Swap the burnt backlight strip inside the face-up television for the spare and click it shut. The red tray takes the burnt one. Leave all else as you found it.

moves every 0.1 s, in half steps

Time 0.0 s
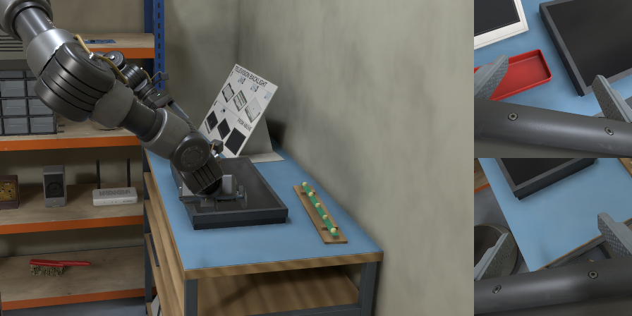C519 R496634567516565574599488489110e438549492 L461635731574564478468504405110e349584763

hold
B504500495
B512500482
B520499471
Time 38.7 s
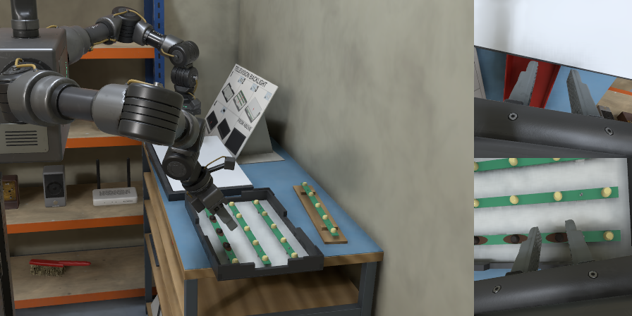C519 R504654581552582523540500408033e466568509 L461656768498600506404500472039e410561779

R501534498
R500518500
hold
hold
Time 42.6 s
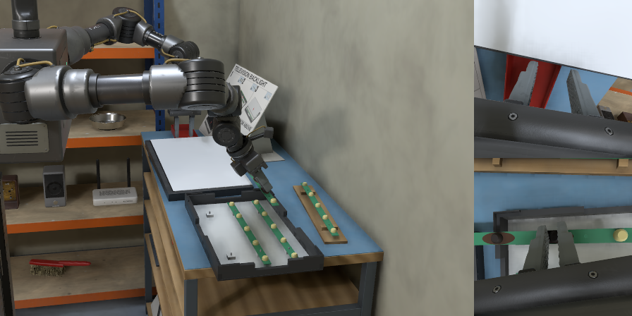C519 R530649635553582522539500408013e486564562 L461656769498600506404500472039e410562779

R547498598
R546500598e495510605
R548500596
R549498594
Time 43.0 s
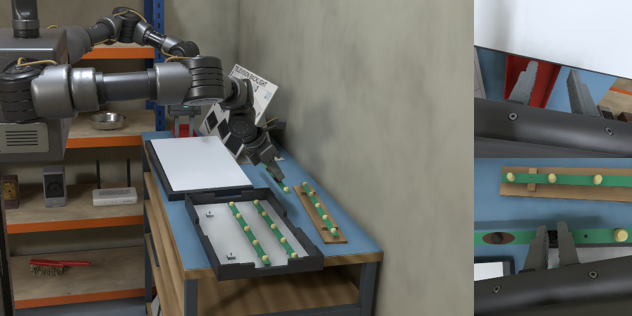C519 R540649656552582522539500408013e485567584 L461656769498600506404500472039e410561779

R544500589
R535510569
R525524547500502500500
R512538522
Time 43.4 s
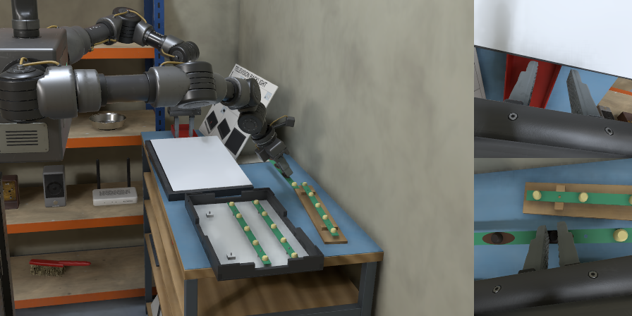C519 R546652670552582522539500408013e479573603 L461656769498600506404500472039e410562779

R505546506501500498500
R503544497
R501536498
R500518500
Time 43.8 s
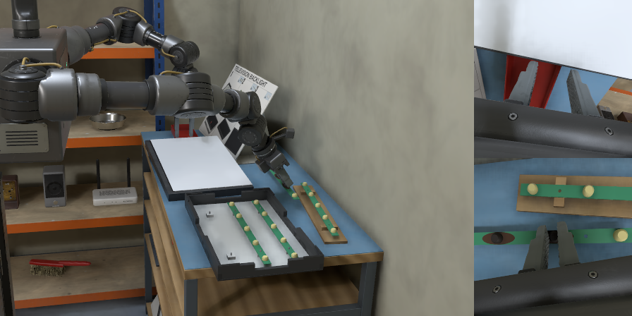C519 R546661670553582522539500408013e478580606 L461656768498600506404500472039e410562779

hold
hold
hold
hold
hold
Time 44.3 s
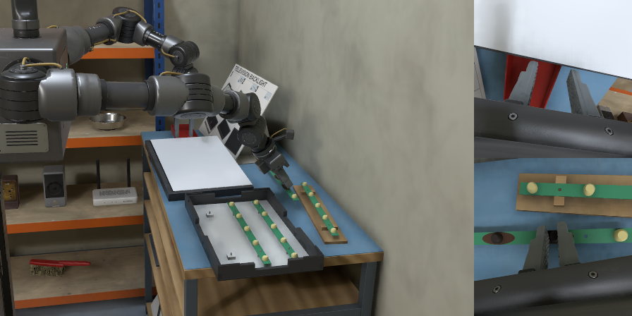C519 R546661670553582522539500408013e478581606 L461656769498600506404500472039e410562779

R500510500
R498522499
R498530499
R501530498
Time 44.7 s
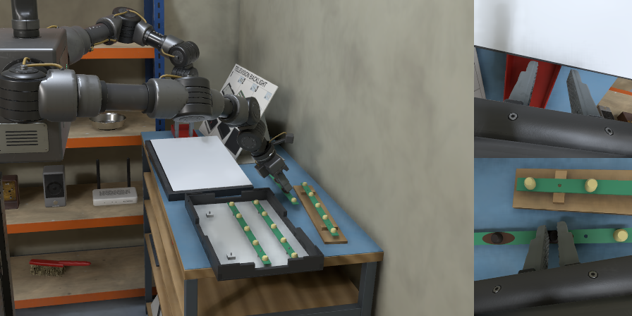C519 R546665670553582522539500408013e477584607 L461656769498600506404500472039e410562779

R501526498
R500520500500500500520
hold
hold
